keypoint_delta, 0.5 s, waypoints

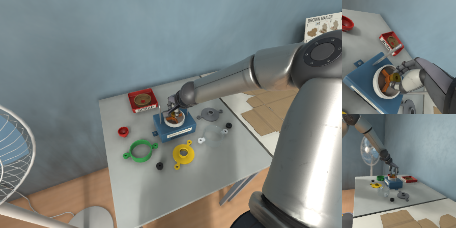R 13 483 443, 1 100 0, -39 0 92, 19, tips 11 23 104, 20 54 105, 5 55 106, -8 36 47. Base. Head -22 48. Camera 581, 0 74 67, 100 0 0

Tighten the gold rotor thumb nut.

R502500500468500518529499484t503514496i498492498m499492497r500499501 B500500500 E501500
